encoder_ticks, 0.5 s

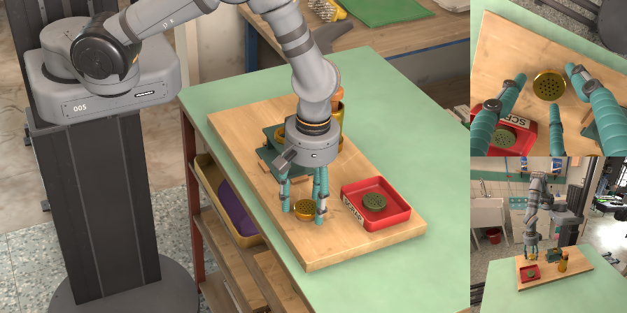R joints -14 -44 49 104 -8 32 -108, 408 355 56, -1 -1 -100, -37 -93 1, 68. Torso joints 803. Base. Camera 1286 -114 962, -74 27 -62, 36 93 -2
1890,1544,2604,3235,1961,2409,814,68,803,0,0,2048

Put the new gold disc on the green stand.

1891,1543,2604,3236,1961,2407,815,28,803,0,0,2048
